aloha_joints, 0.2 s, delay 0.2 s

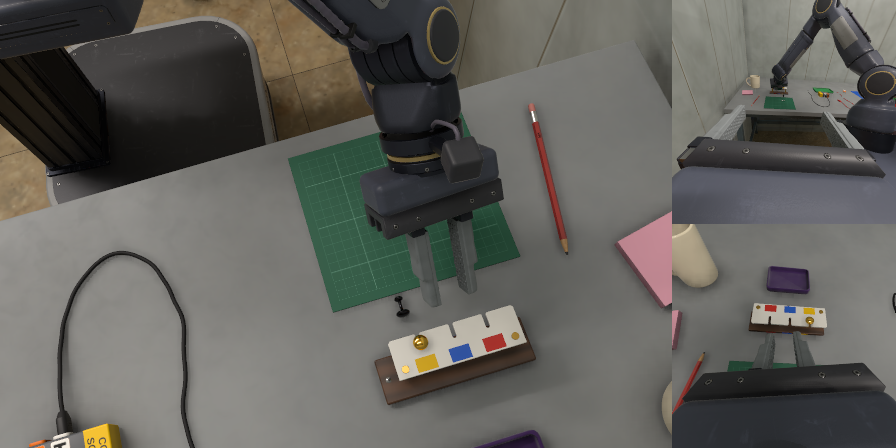R joints 34 37 -4 98 79 -46 121, 411 -620 62, 4 -74 -67, -97 -18 14, 26. L joints 5 25 -8 123 70 78 31, 370 49 253, 2 -100 -7, -100 -2 0, 110. Torso joints 499. Camera 312 -756 652, 1 34 -94, 98 -19 -6
[0.081, 0.439, -0.132, 2.143, 1.227, 1.355, 0.544, 1.00, 0.587, 0.640, -0.066, 1.719, 1.379, -0.798, 2.104, 0.24, 0.499]

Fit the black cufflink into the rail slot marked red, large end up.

[0.080, 0.439, -0.132, 2.143, 1.228, 1.354, 0.544, 1.00, 0.979, 0.646, 0.306, 1.382, 2.251, -0.922, 1.160, 0.24, 0.499]
